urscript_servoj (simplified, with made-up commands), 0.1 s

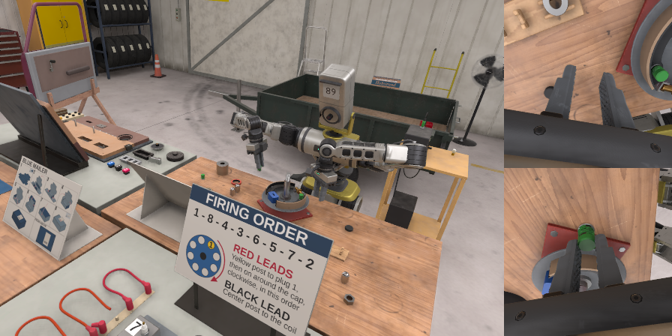R joints 102 91 -76 141 -61 95 145, 245 -263 147, 0 25 -97, -100 2 0, 17. L joints 125 31 -104 111 -60 84 43, 363 85 176, 0 0 -100, -52 -86 1, 27. Torso joints 321. Base. Camera 1434 422 865, -75 -46 -47, -55 83 6
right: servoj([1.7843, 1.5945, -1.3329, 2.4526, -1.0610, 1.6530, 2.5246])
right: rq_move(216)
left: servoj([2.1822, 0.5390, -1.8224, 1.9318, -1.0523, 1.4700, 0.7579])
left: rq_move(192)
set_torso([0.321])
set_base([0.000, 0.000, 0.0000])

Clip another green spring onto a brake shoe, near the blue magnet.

right: servoj([1.7598, 1.3204, -1.3246, 2.3716, -1.0602, 1.6255, 2.4792])
right: rq_move(252)
left: servoj([2.1394, 0.5823, -1.8496, 1.8031, -1.1039, 1.5184, 0.6006])
set_base([0.000, 0.000, 0.0001])
